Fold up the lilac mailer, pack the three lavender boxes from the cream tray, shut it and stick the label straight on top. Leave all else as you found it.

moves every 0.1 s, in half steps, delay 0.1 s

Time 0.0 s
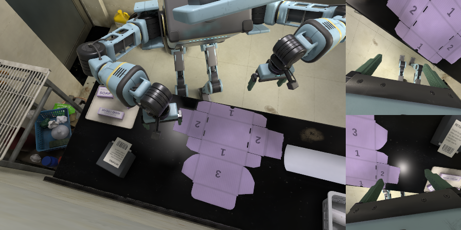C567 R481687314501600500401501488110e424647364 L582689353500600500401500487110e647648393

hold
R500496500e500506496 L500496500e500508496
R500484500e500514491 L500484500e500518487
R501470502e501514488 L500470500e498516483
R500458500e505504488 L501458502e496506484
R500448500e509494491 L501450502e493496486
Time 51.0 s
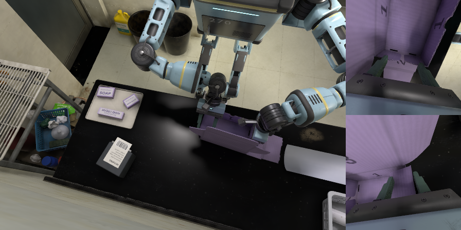C567 R523722320480577439405500531052e463671382 L574722312500600499536501593081e647659338

R504512498500506500500
R504516498500506500500 L500516500504500498500
R504520498500504500494
R501522497
R501526497502500499500e504506500
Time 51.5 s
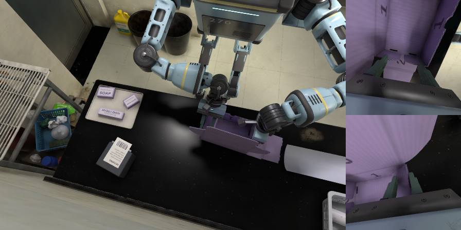C567 R523724320477576439406500535030e465673382 L574722312500600499536501593081e647659338

R501528497e503506501
R499524498
R499518498
hold
hold
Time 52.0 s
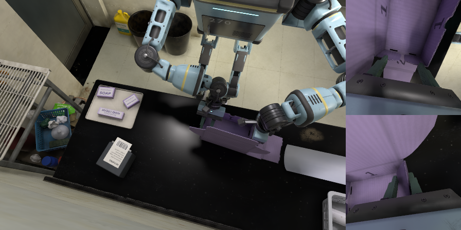C567 R523729320477577440407500535029e466675382 L574722312500600499536501593081e647659338

hold
R496504500500500500490
R492506502500500500490
R494506501502500499490
R494506501502500499490
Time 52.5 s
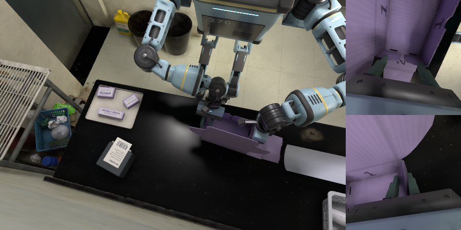C567 R522729321477576439407500536020e465675383 L574722312500600499536501593081e647659338

R494506501502500499490
R492506502
R492506502
R490508503
R490516503
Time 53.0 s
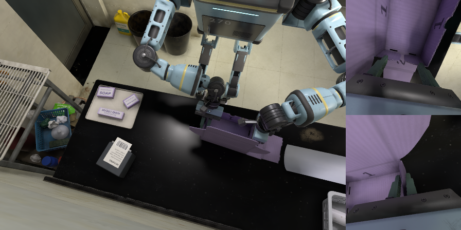C567 R521729321478576439406501535014e464676383 L574722312500600499536501593081e647659338

R492526502503502501490
R494536501504500503496
R494544501
R494544501
R496534500502500499500
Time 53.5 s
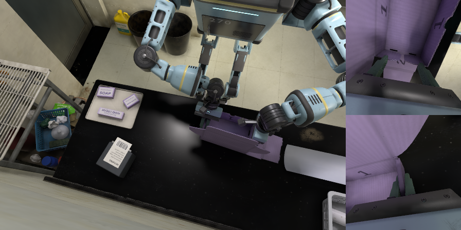C567 R520733321477576439407500536010e464677384 L574722312500600499536501593081e647659338

R493536499e500508504
R493538499
R493538499
R491540500
R491540500
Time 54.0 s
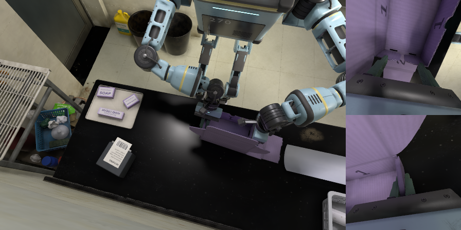C567 R520734322477577441407500536010e464677384 L574722312500600499536501593081e647659338

R490540498498500501503
hold
hold
R489536497
R489536497
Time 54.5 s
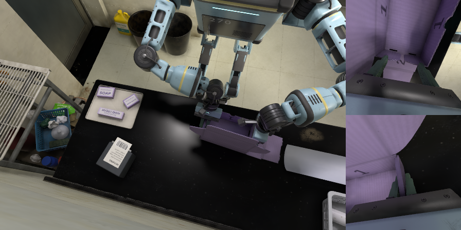C567 R521735322479579443407501536013e464677384 L574722312500600499536501593080e647659338

hold
hold
R491526496 L501502502
R494516497 L505484506503500501460
R496506497 L517458507501496502460
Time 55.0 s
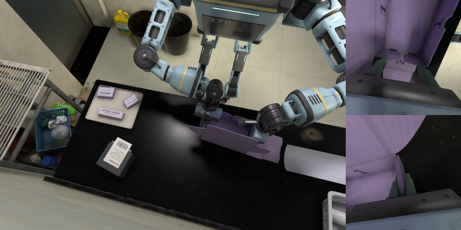C567 R521735322479580443407501536013e464678384 L575721313500600500536500593081e647659338

R499498498491500505496 L530440502499488503460
R499498498 L542454498496462509460
R502500499 L551478494493436517460e572488534
R499500498495500503497 L560492489491422521465
L564498484491420521500
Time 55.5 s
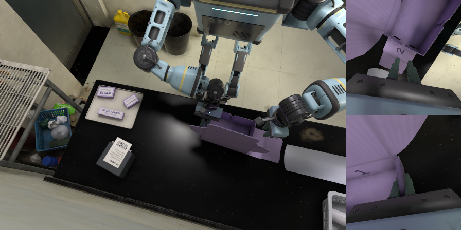C567 R521734322478578442407500536009e464678384 L585711312492600495501506600014e659654343

R489502501 L560514480491420521500
R481504503e483494507 L554530474492420520500
R475504504 L545548470494418519500
R473504505 L538564464495418516500
R473504505 L536574461495418516500
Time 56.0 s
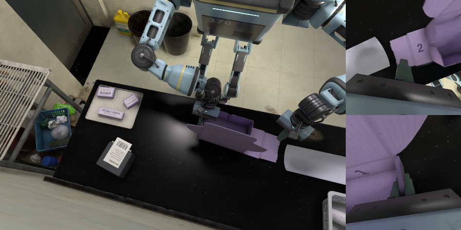C567 R517734323477578441407500536009e462677385 L600718306484596477431506572000e675657355

R478504505 L533572460495424516500e501522506
R483508502 L521546475497454511500
R491510500 L507516492499484503500
R493514499
R495516498 L499500498500500500500
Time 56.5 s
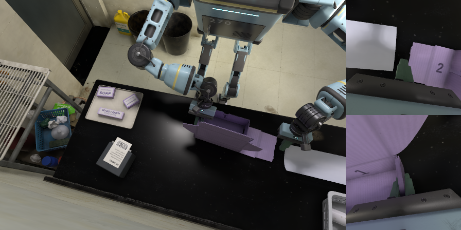C567 R514734324478578441407500536009e458677387 L605730299488594468406500535000e676661357

hold
L500502500
R496514500
hold
L499502498
L495514496
L492530493
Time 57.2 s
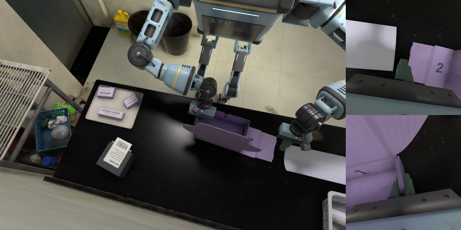C567 R514734324478578442407500536009e458677387 L605730299488594468406500535000e676661357

L491536491500502500500
L489534492
L484520499500502500500
L479508507
L480502506
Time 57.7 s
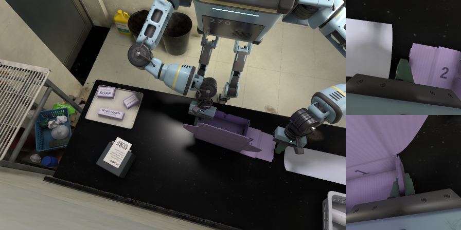C567 R514734324478578442407500536009e458677387 L603737298488594468407500536000e673665355

L487502505
hold
hold
L488500504
L490498503
L488486504
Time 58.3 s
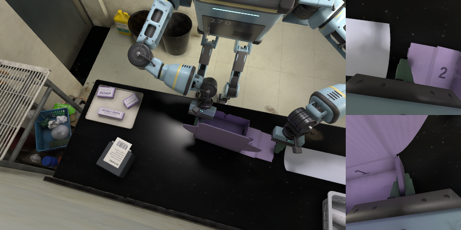C567 R514734324477578442407500536009e458677387 L602737298489594468407501536000e672665355

L487470505
L479458507
L472454510
L464456512
L456462516
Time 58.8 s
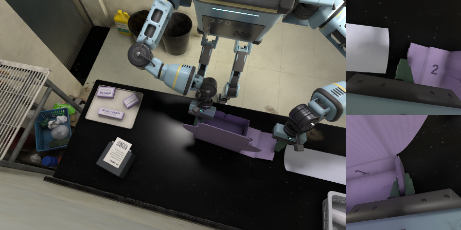C567 R514734324477578442407500536009e458677387 L600729299489594468407501536000e672663354

L449470520
L448482521e475496479
L466496513
L489494501
L516482487496500502500
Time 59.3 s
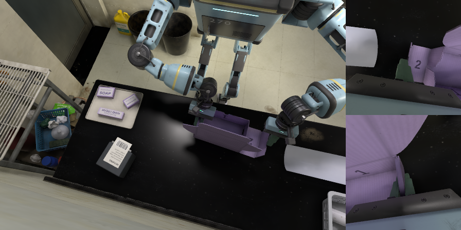C567 R514734324477578442407500536009e458677387 L589722303488594468407500537000e667662350

L537472472489500506500
L551492451471500513500
L553522438456500516500
L541544449460500514500
L522554468473502509500
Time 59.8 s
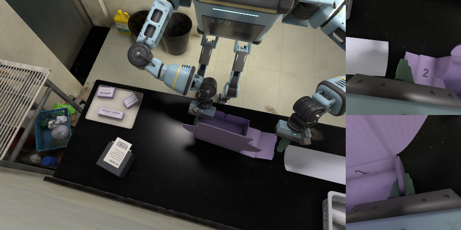C567 R514734324477578442407500536009e458677387 L599721294481585451407500536000e677661357

L504562487487500505500
L495560498495500503500
L494538501
hold
hold
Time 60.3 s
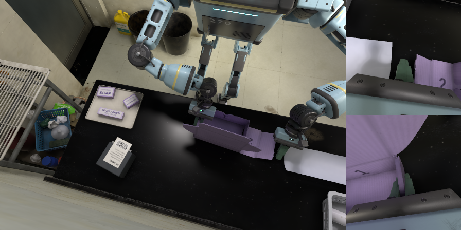C567 R514734324477578442407500536009e458677387 L601734290476577440407500537000e677668360

hold
L483490507e494494492
L465478511
L462460513
L465444511502498499500
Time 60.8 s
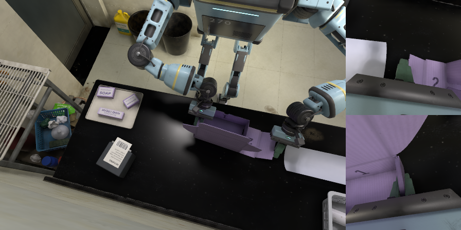C567 R514734324477578442407500536009e458677387 L597731291477576440407500537000e676667359

L458438515
L452438516500500500520
L446444517
L440450520500500500540e468492469
L437458522500500500540
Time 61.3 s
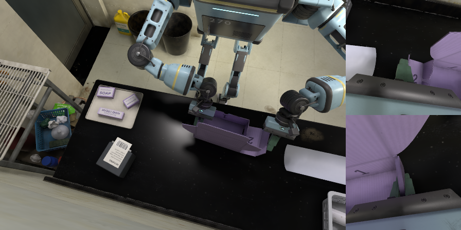C567 R514734324478578442407500536009e458677387 L584715296477577440407500536000e671665354

L435470523500502500540
L433488524500500500540
L435506523500500500540
L447532519501500502540
L465552511501500502540e469524492
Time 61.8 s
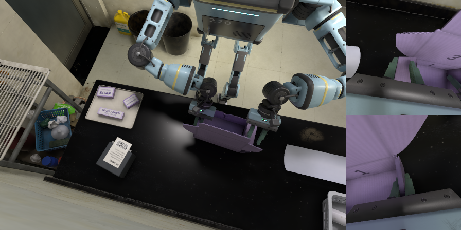C567 R514734324477578442407500536009e458677387 L567710303477577440407500536039e658667346

L485562506500500500540
L496562500500502500505
L500558500502500499500
L500548500
L507542501
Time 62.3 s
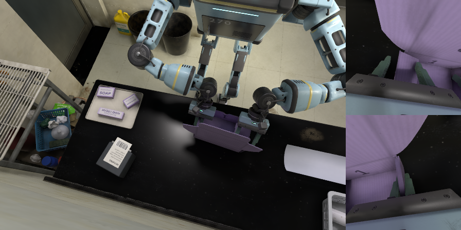C567 R514734324477578442407500536009e458677387 L563723304475576439407498536066e653674346

hold
L508528498503500492500
hold
hold
hold
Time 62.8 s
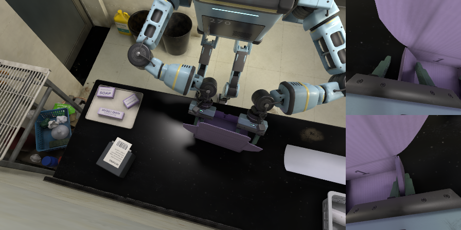C567 R514734324478578442407500536009e458677387 L564728304476577440407500536066e653676346

L506506499499498498460
L507510501499498498460
L507508501500498500460
L508504498499498498465
hold
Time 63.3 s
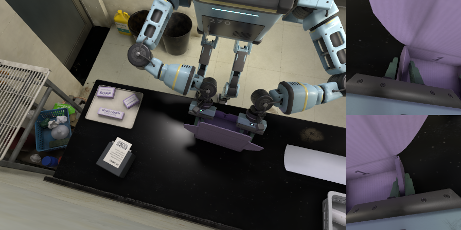C567 R515734324479578441406501535009e458677387 L563729306476577440407499536023e653677347

hold
hold
L508502494
L508510494501498497494
L508520494
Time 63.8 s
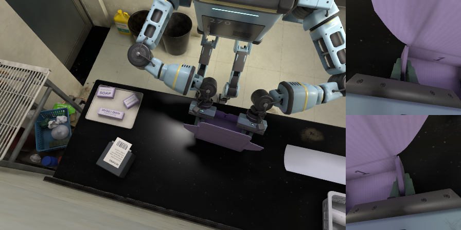C567 R515734324479578441406501535009e458677387 L564730305477577440407500536012e653677347

L507528496
L507536496501500497500
L507540496e499506503
L507542496
L507538496
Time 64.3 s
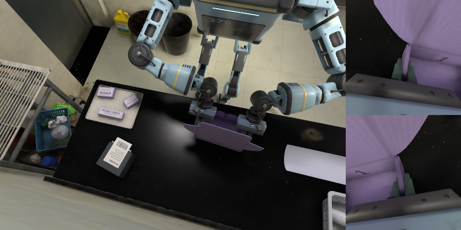C567 R515734324478578442406500535009e459677387 L564732305477576439406500535009e653678347

L508542498
L510546497
L510548497
hold
L509542495501502497503
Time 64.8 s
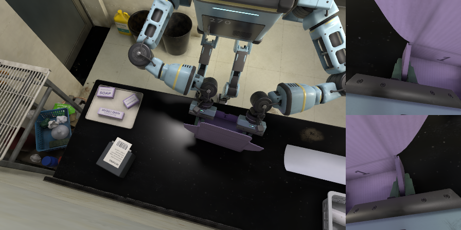C567 R515734324478578442406500535009e459677387 L564733305477577440406499535010e653679347

hold
hold
L508538494
hold
hold
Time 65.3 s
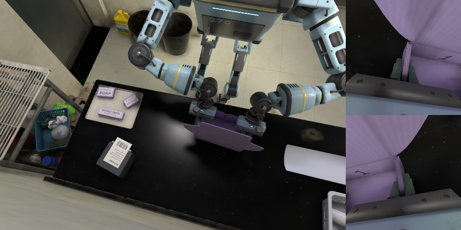C567 R515734324478578442406500535009e459677387 L565734305479579442406500535013e652678347

R490506498495500503521 L507522492492500502517
R491496496 L505504493
R493488495 L503488492
R497478495496500500500 L500472496
R504450503e492472493 L501444506e513474495
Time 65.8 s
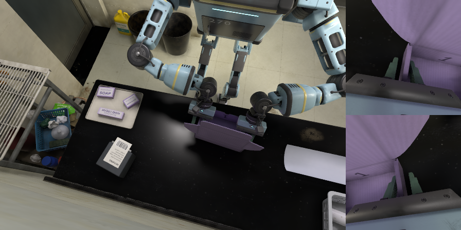C567 R514732323477577441407500536030e458676387 L565732305479578441406501535030e653678347

R505428513e491464491 L504424516
R501420520e487462493 L510416515
R493424526e479462499 L516422510500506500505
R464428539e456462519 L522440500503530496500
R432436556e427462543 L528460492504554491500
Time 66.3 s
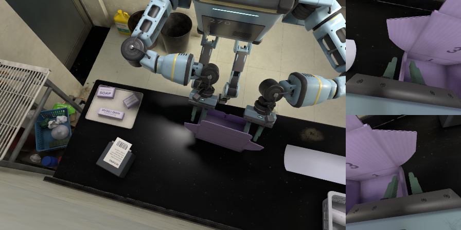C567 R513713328478577440407501535030e454668386 L568712307475577441408501539035e657669346

R414446563 L533470485505564488500
R407454560503500501540 L536470483505566488500e555446528
R405466552508500498540 L537470481506564490500e541442522
R404478546515500494540 L537472481506560490500e529456516
R401488540521500493540 L535474481504558491500e514474509
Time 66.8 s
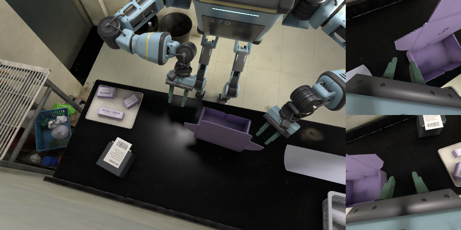C567 R489700344479579443406500535054e433658403 L578704303456583466445506584035e672654352

R399494535525500491540 L536474483506560490500
R396496534527500491534 L538472482505562488500
R388498536527502491500 L538470482505566488500
R383498539527502491500 L539470484505568488500
R381496540528500490500e481478580 L541468483505570488500
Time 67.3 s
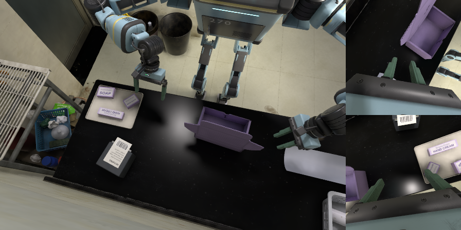C567 R461698354486592463407500536110e419651430 L588696298454589497501503600035e672650352

R381496540528500490500e486478568 L536472483504562491500
R380496538528500490500 L519484490504536495500
R381498540528500490500 L505496497501512497500
R381494540528500490500
R394498535525498491500
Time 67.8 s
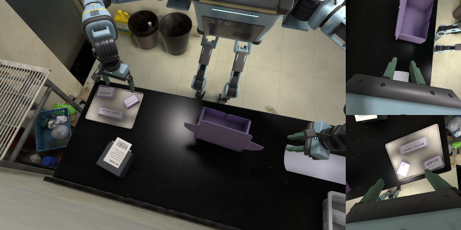C567 R428697366496599488407501536110e415647446 L594691295461591515536500593035e665648346

R442500519514498497500
R485500506
hold
R502500499
hold
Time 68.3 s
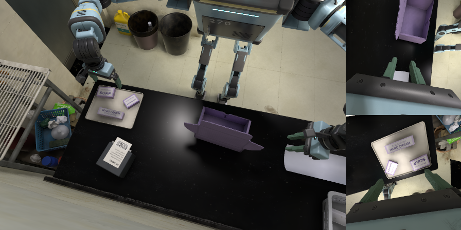C567 R417696369499600497406500535110e415647447 L594691295461591515536500593035e665648346

R500502500500502500460
R515520494500518500460
R536548490502538499462
R550564487502550499500e503512476
R552566487502554499500
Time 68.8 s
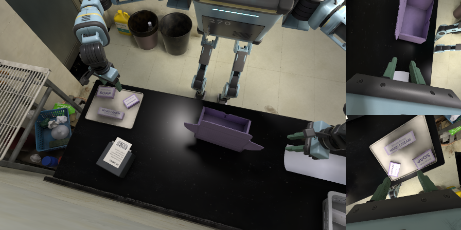C567 R422703368499600498415500552066e415648446 L594691295461591515536500593035e665648346

R552566487502556499500
R550566487502554499500
R536544490499538498500
R514518497499518498500
R503502501500504500500 L501500502
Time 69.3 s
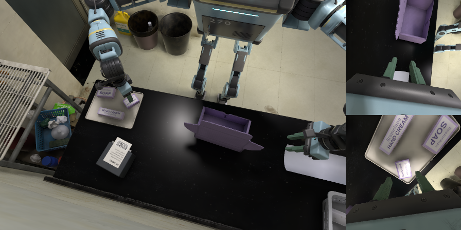C567 R434718365499600499444500583064e417653439 L594691295461591515536500593035e665648346

hold
R500500500
hold
hold
R499498503
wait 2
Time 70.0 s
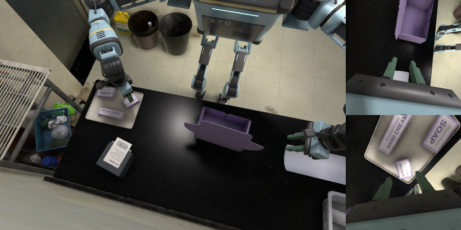C567 R434718365499600499445500583064e417653439 L594691296461591515536500593035e665648346

hold
R499544498500500500503
R499584498
R500586500e505522488
R500562500
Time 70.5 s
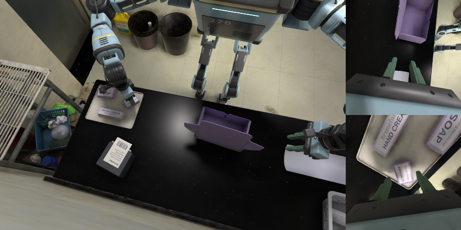C567 R434729365499600500445500583067e417656438 L594691296461591515535500593035e665648346

R500532500
R500512500 L500500500
hold
R500500500500500500497
hold
R500500500500500500497
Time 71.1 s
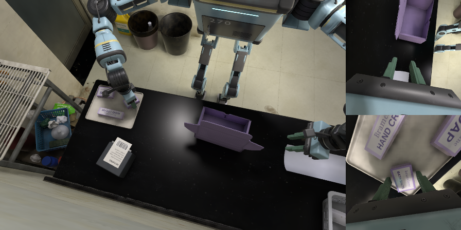C567 R434735365499600499445500583066e418659437 L594691295461591515536500593035e665648346

R500500500500500500497
hold
R500500500500500500497
hold
R500500500500500500497
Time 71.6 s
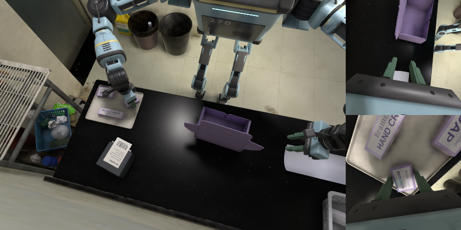C567 R434735365499600499445500583058e418659437 L594691295461591515536500593035e665648346

hold
R500500500500500500497
hold
R500500500500500500497
hold
R500500500500500500497
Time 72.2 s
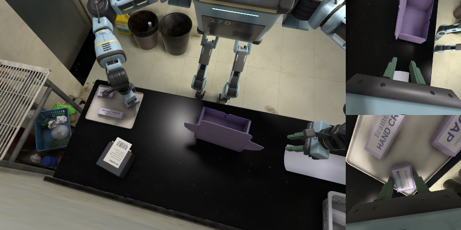C567 R434735365499600499445500583049e418659437 L594691295461591515536500593035e665648346

hold
R500500500500500500497
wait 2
R500458500
R500418500500500500497
R504400498
R513406495500498500500
R540422486499492498500
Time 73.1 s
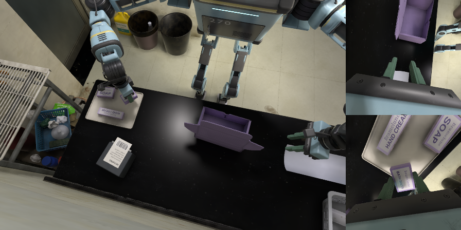C567 R434719365499600499445500583049e417655439 L594691296461591515536500593035e665648346

R568444475500484500500e506484461
R597470465500476500500e514490436
R616488459500470500500
R624498457500468500500
R625500455500468500500
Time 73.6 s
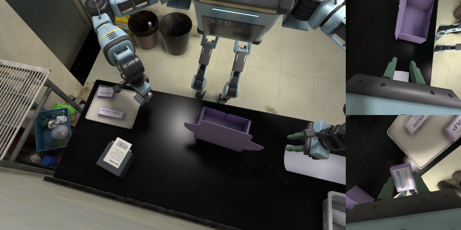C567 R458708356499600498429501570049e420652426 L594691295461591515536500593035e665648346

R624500456500470500500
R624500456500472500500e562502402
R624500456500470500500
R624500456500468500500
R618502458499472498500
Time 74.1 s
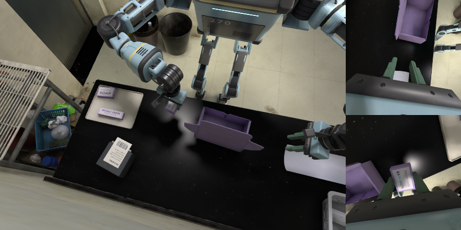C567 R492708344499600499412500547049e435654400 L594691295461591515536500593035e665648346

R612502459499478498500e583502430
R606506460500488500500e585502438
R603510460e589500442
R600516459
R592512461497500499500
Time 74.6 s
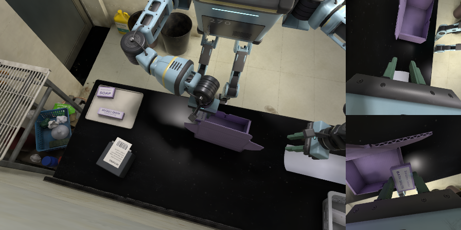C567 R521711332499600499406500535049e458655380 L594691295461591515536500593035e665648346

R558506477
R519502492
hold
hold
R499526498
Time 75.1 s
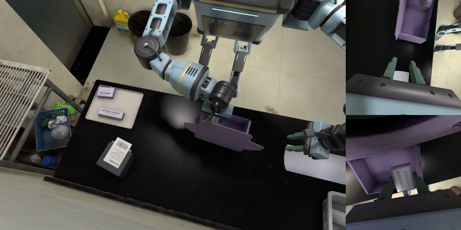C567 R531712328500600498406500535049e471656375 L594691296461591515536500593035e665648346

R501552497502498499500
R499566498
R500564500500500500500
R500562500e509526504
R502554499e508520503
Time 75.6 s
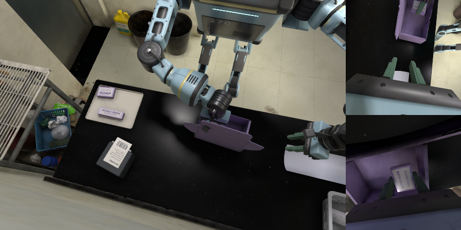C567 R531726328500600499406500534049e472663376 L594691295461591515536500593035e665648346

R500542500
R501532502500500500511
R500514500
hold
hold
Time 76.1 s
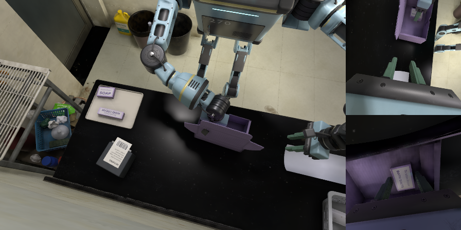C567 R531735328500600499406500534060e473668376 L594691295461591515536500593035e665648346

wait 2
R500460500
R498418501
R492402502
R479410511e470452502
R441434529e436460520
